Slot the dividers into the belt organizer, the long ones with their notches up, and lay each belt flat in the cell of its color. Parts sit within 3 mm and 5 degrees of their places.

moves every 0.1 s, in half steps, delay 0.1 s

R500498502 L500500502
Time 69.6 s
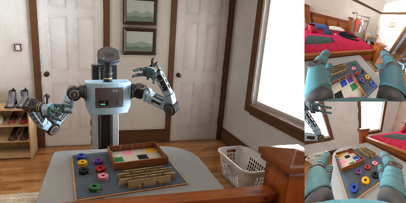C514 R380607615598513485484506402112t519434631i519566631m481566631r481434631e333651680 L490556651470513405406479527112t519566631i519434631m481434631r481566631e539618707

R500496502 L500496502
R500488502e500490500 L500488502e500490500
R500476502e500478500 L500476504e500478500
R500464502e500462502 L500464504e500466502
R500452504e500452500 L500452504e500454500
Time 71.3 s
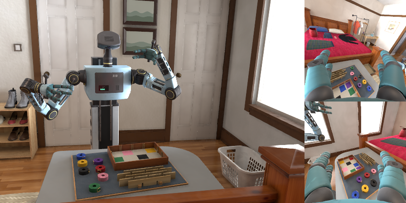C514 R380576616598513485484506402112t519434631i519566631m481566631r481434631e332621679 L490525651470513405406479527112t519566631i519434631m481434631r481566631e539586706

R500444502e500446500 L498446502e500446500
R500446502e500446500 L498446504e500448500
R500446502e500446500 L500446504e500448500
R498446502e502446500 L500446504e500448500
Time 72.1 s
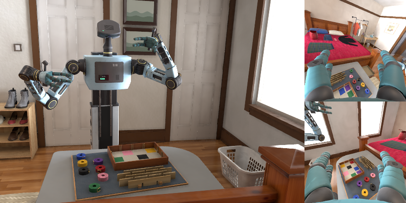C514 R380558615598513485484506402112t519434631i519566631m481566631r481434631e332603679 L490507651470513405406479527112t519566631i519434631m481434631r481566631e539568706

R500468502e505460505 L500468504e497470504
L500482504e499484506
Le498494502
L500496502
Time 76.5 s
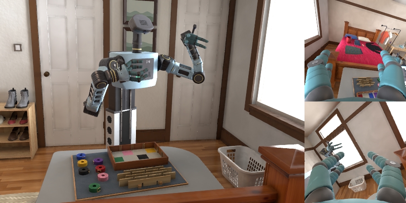C514 R489535583591475534542552425048t519470631i519534631m481534631r481466631e418598620 L564502663512513402403479485112t519566631i519434631m481434631r481566631e586564734

R519462490547490486500t500512500i500487500m500487500r500513500
R519462488547490488500t500512500i500487500m500487500r500513500
R518466484545488491500t500506500i500487500m500487500r500513500
R518468482545486491500t500505500i500494500m500494500r500506500
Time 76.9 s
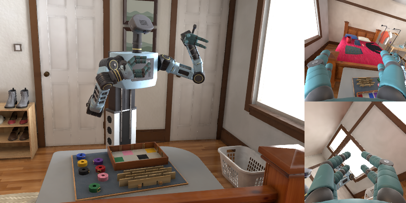C514 R493528581586460530550566444019t519484631i519519632m481519632r481481632e422599619 L564502663512513402403479485112t519566631i519434631m481434631r481566631e586564734

R518472482545486491500t500502499i500497499m500497499r500503499
R518474480547488492500t500506498i500493497m500493497r500507497
R518476480547488492500t500501500i500498500m500498500r500502500
R517478478548486494500
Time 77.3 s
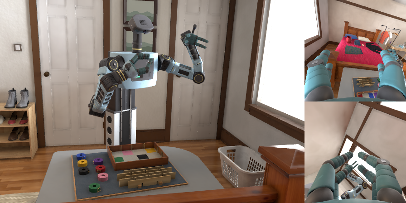C514 R496523576581447524558576471006t519489630i519511630m481511630r481488630e426599618 L565502663512513402403479485112t519566631i519434631m481434631r481566631e586564734

R517482476546486494500t500498501i500501501m500501501r500499501
R517484476546486494500
R519488474546486494500
R519490474546484494500
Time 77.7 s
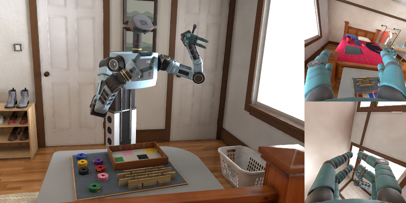C514 R499520572578440516562579494009t519488631i519513631m481513631r481487631e428599618 L565502663512513402403479485112t519566631i519434631m481434631r481566631e586564734

R519492472546484494500
R519494472548484496500
R521498471548486496500
R521500471546486496500
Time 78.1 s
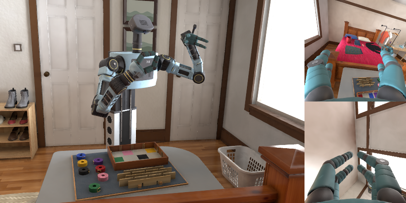C514 R503519567575434507563575521009t519488631i519513631m481513631r481487631e429599617 L565502663512513402403479485112t519566631i519434631m481434631r481566631e586564734

R521504471546486496500
R522506469546484496500
R522510469546484498500
R522510469546486498500
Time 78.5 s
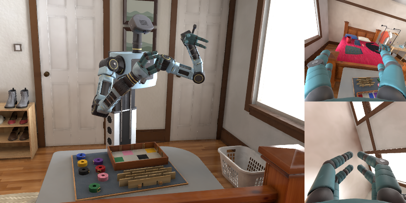C514 R507520560574433494561562549009t519488631i519513631m481513631r481487631e430598617 L565502663512513402403479485112t519566631i519434631m481434631r481566631e586564734

R524514469546486498500
R524516469548486498500
R525520471548486498500
R525522471548486498500
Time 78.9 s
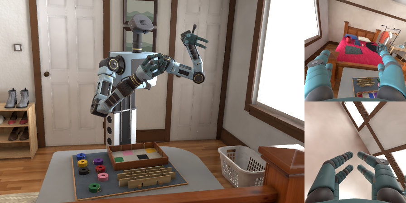C514 R512523555574435482557545569009t519488631i519513631m481513631r481487631e429597615 L565502663512513402403479485112t519566631i519434631m481434631r481566631e586564734

R525526471546488498500
R525528473546488498500
R527532473548488498500
R527534475548488498500
